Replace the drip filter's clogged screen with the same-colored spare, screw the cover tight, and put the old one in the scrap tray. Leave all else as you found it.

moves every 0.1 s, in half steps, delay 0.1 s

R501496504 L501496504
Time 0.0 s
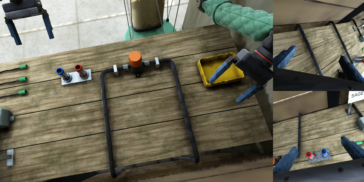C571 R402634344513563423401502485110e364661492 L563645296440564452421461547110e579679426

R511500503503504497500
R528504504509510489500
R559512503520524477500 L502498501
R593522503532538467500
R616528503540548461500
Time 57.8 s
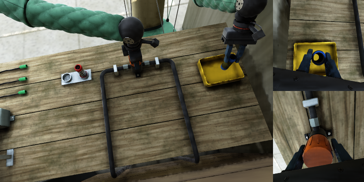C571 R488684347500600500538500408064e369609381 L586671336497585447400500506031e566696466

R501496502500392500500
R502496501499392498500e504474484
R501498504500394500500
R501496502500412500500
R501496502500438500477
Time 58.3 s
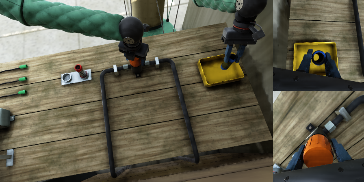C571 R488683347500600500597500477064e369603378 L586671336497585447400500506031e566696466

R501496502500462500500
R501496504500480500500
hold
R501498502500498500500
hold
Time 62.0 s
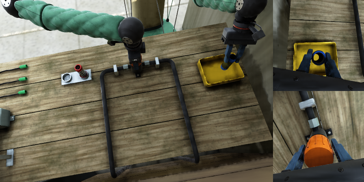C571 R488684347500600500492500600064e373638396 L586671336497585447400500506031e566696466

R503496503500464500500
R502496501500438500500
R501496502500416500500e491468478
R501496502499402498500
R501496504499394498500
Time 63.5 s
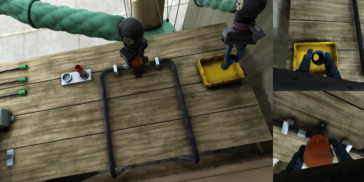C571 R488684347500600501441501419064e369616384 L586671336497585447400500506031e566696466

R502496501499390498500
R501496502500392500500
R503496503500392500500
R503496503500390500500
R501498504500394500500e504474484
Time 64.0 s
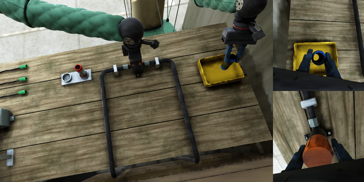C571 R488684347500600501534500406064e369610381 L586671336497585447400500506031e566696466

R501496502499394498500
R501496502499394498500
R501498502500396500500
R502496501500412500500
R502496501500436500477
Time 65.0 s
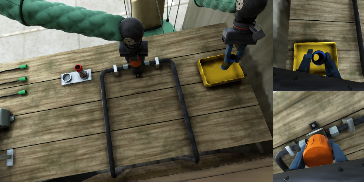C571 R489684347500600501600500497053e369603377 L586671336497585447400500506031e566696466

hold
hold
R501498504500522500500
R501498504500548500500
R501498504500576500500e501512504
R501498504500596500500
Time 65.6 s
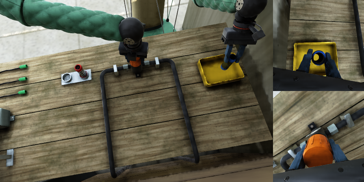C571 R488684347500600501595500467053e369604378 L586671336497585447400500506031e566696466

R501498504500606500500
R501498504500610500500
R503498503501608502500
R503498503501610502500
R503498503501606502500
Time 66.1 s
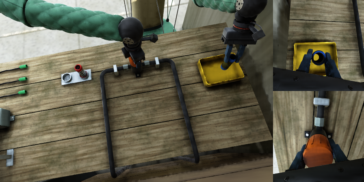C571 R488684347501600500527500404053e369611382 L586671336497585447400500506031e566696466

R502498501501608502500e504522507
R502498501501610502500
R502498501502610501500
R502498501502608499500
R502498501502606499500
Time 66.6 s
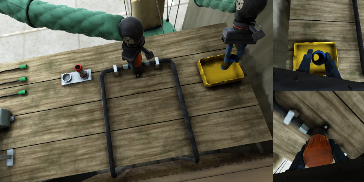C571 R488684347500600500436500423053e369617385 L586671336497585447400500506031e566696466

R502498501502606499500
R502498501502608499500e507524508
R502498499502606499500
R502498499502608499500
R502498499502608499500
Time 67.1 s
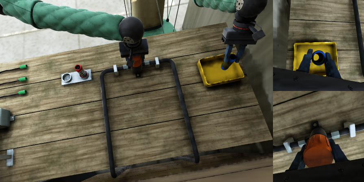C571 R489684348500600500402500518053e370624388 L586671336497585447400500506031e566696466

R502498499502608499500
R500498500502606499500
R500498500502610499500
R500498500502610499500
R500498500500606500500e510532518
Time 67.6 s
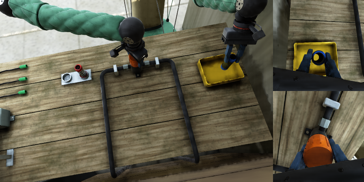C571 R489684347500600500459500591053e372634394 L586671336497585447400500506031e566696466

R500498500500586500500
R500498500500558500511
hold
R498498501500502500500
R501498502500480500500
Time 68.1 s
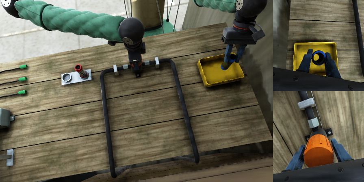C571 R488685347500600500489500599064e373637396 L586671336497585447400500506031e566696466

R503496503500464500500
R503496503500438500500
R501496504499412498500
R501496502499398498500
R501498504500394500500
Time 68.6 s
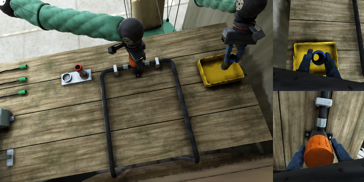C571 R488685347501600500436500577064e371632393 L586671336497585447400500506031e566696466

R502496501500388500500e494464475
R502496501500388500500
R501496502500390500500
R501498504500388500500
R501496502499388498500
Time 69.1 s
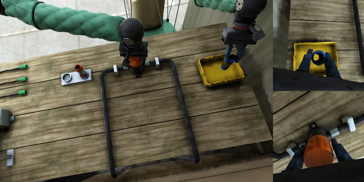C571 R488685347500600500402500479064e370623388 L586671336497585447400500506031e566696466

R502496501499388498500e498466480
R501496504500388500500
R501496502500388500500
R501496502500390500500
R501496502499388498500
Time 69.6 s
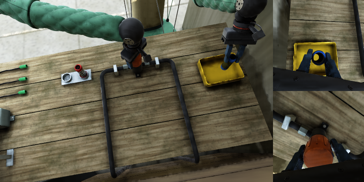C571 R488685347500600500456500410064e369615384 L586671336497585447400500506031e566696466

R501498504499390498500
R502498501500390500500
R503496503500388500500e506470479
R502496501500388500500
R501496502500388500500
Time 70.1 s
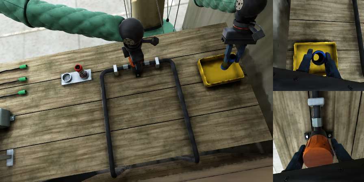C571 R488685347500600500551500414064e369608380 L586671336497585447400500506031e566696466

R501496502500388500500
R501496504499388498500
R503496503499394498500
R501498504500412500500
R501498502500432500477
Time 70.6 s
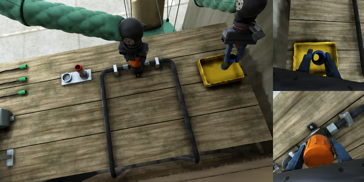C571 R488685347501600500600500496064e369603378 L586671336497585447400500506031e566696466

R502498501500462500500e505488490
R502496501500482500500
R501496502
R501496502500498500500
hold
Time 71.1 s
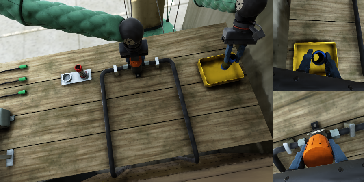C571 R489685347501600501600499510053e369601377 L586671336497585447400500506031e566696466

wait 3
R501496502500522500500
R501496502500546500500
R501496502500574500500
R501496502501596502500
R501496502501608502500
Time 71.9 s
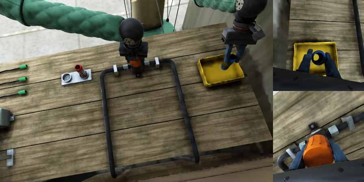C571 R489685347501600500596499472053e369605378 L586671336497585447400500506031e566696466

R501496502501612502500
R501496502501608502500e504522507
R501496502501608502500
R501496502501610502500
R501496502502610501500
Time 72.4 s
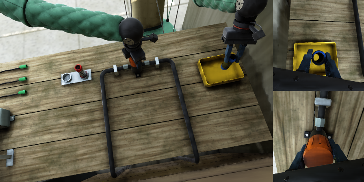C571 R488685347501600500521500402053e369611382 L586671336497585447400500506031e566696466

R501496502502610501500
R501496502502610501500e506524507
R502496501502608499500
R502496501502608499500
R502496501502610499500
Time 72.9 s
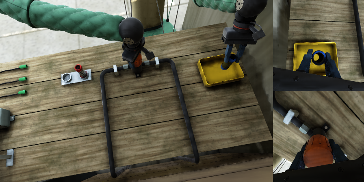C571 R488685347500600499437500422053e369618385 L586671336497585447400500506031e566696466

R502496501502610499500
R502496501502610499500e506528513
R501496502502608499500
R501496502502610499500
R501496502502608499500
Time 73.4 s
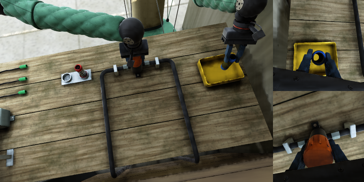C571 R489685347500600500402500518053e370625389 L586671336497585447400500506031e566696466

R502496501502608499500
R501496502502602499500e508528512
R501496502500590500500
R501496502500574500500
R501496502500556500500
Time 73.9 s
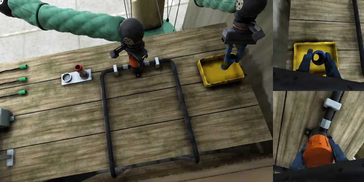C571 R489685347500600500447500585053e372633393 L586671336497585447400500506031e566696466

R501496502500540500500
R501496502500526500500
R500496500500518500500
hold
hold
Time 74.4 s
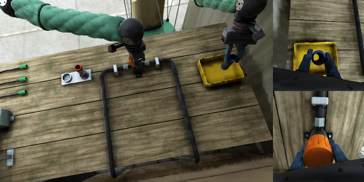C571 R489685347501600500460500592053e372634394 L586671336497585447400500506031e566696466

R501496502500498500500
hold
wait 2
R501496502500500500511 L501506502
L501516502
L501532502501500502500
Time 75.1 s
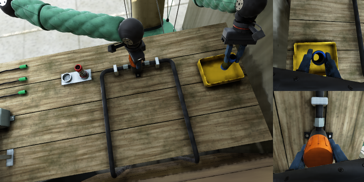C571 R489685347501600500460500592063e372634394 L586672336497585447400500506031e565696467

R503496503500500500511 L501542502
R503486503500504500500 L501546504e500504521
R501472504500508500500 L503540503e503504518
R501448502 L503528503e503502511
R501426502 L501516502e501502502
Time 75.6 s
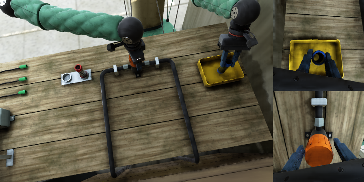C571 R488682347501600500463500593075e372633393 L586683336497585448400499506031e565697473

R502412499494500500500 L501508502
R502412499489500499500
R503418497477500494500 L502500501
R503432495470500492500 L502500501500500500516
R503442495466500491500
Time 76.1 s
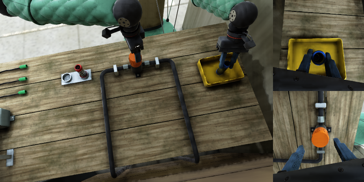C571 R488661346503599489464512592075e369627391 L586684336497585447400499506031e565697473

R505452494468500491500
R505464494475500493500
R503478497484500496500
R502488501491500498500
hold
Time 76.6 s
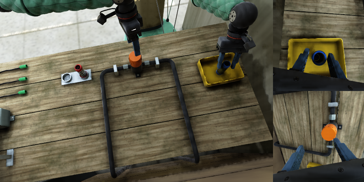C571 R489652345509594468465533588075e365624393 L586685336497585447400500506047e565697473

hold
hold
L502486506498500501524
L502470512
L501444518e502496479
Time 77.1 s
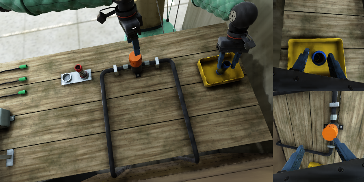C571 R489652345509594467465534587075e365624394 L586682336496585447400499506070e564697473

L504424526e505494469
L504410534e507494467
L504408543e507492467
L503410545e506492465
L503414545e506492465
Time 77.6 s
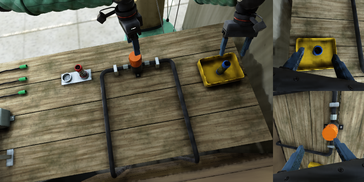C571 R489652345509594467465534587075e365624394 L586663344497584447400499506071e566696468

L503434537e505492469
L504456526e505494475
L504480513
R502498501
hold
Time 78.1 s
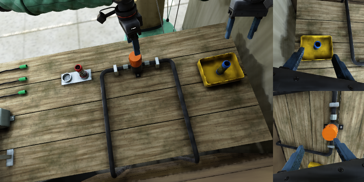C571 R489652345509594467465534587075e365624394 L587651350497585447400499506071e566695464

L501498502
hold
hold
hold
hold
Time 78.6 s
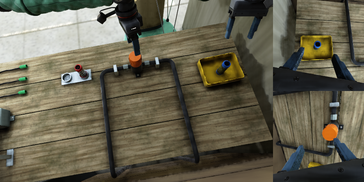C571 R489652345509594467465534587075e365625394 L587651350497585447400499506071e566695464

hold
hold
hold
hold
hold
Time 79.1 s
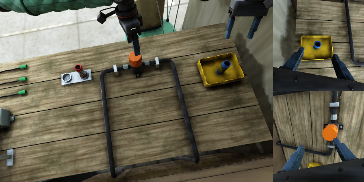C571 R489652345509594467465534587075e365625394 L587651350496585447400499506071e566695464

done
